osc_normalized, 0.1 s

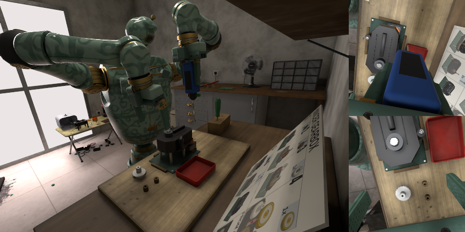R 462 -164 216, -5 21 -98, 98 20 -1, 110. L 472 1 326, 8 2 -100, 98 20 8, 42. Base. Camera 893 -402 390, -76 57 -31, 62 79 -6

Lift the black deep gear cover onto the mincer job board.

[-0.032, 0.121, -0.015, -0.051, -0.003, -0.001, -1.00, -0.030, 0.129, -0.002, 0.006, -0.039, -0.001, 0.42, 0.000, 0.000, 0.000]
